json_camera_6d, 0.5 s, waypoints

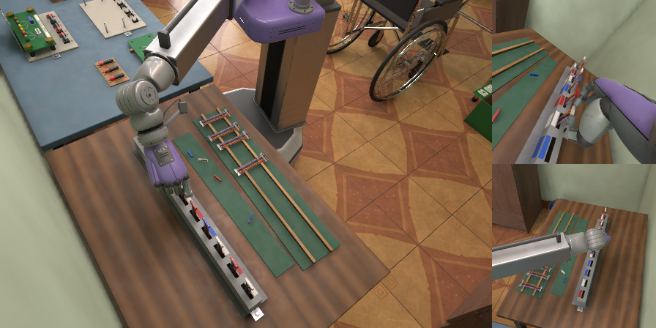R -154 58 791, 0 61 79, 50 69 -53, 4, tips 18 30 105, 19 64 104, 7 33 70, -8 29 64, -17 31 57. Base. Camera 1593, 7 -58 -81
{"arm": {"position": [-0.154, 0.058, 0.791], "rotation": [0.868, -0.394, 0.302, 0.496, 0.690, -0.527], "gripper": 0.004, "thumb": [0.018, 0.030, 0.105], "index": [0.019, 0.064, 0.104], "middle": [0.007, 0.033, 0.070], "ring": [-0.008, 0.029, 0.064], "little": [-0.017, 0.031, 0.057]}, "base": [0.000, 0.000, 0.000]}

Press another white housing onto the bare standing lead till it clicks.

{"arm": {"position": [-0.154, 0.050, 0.780], "rotation": [0.868, -0.391, 0.307, 0.497, 0.691, -0.526], "gripper": 0.000, "thumb": [0.018, 0.038, 0.101], "index": [0.020, 0.056, 0.100], "middle": [0.007, 0.032, 0.071], "ring": [-0.008, 0.029, 0.063], "little": [-0.016, 0.031, 0.058]}, "base": [0.000, 0.000, 0.000]}
